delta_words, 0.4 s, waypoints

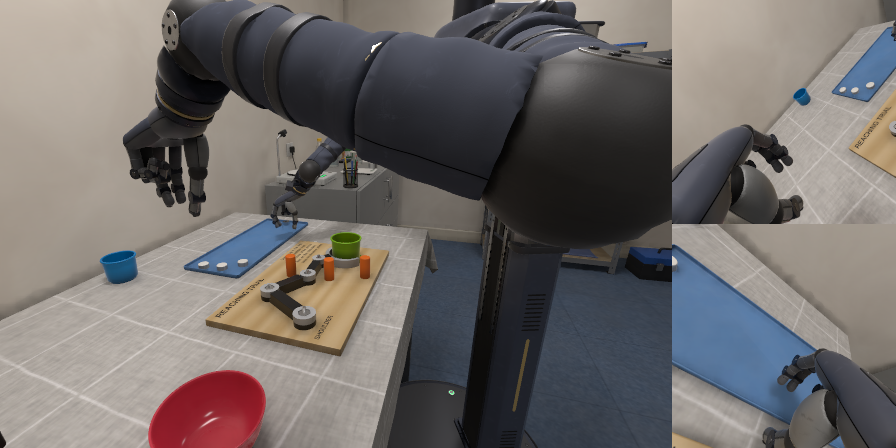R -188 380 1122, 2 100 3, -91 1 42, 52, tips 15 13 124, 23 80 125, 6 80 125, -10 40 66, -21 39 59. L -211 110 439, -11 99 9, 78 14 -62, 35, tips 15 -21 125, 24 -72 126, 6 -72 126, -10 -40 66, -21 -39 60. Base. Camera 1185, -1 32 95, 100 2 0

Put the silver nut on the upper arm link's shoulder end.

R left 30 down 6 away 150 tipnear 1 ccw 1 tipleft 1 open 1t500499500i500500500m500500500r500500500l500500500 L right 0t500501500i500500500m500500500r500499500l500500500 B500500500
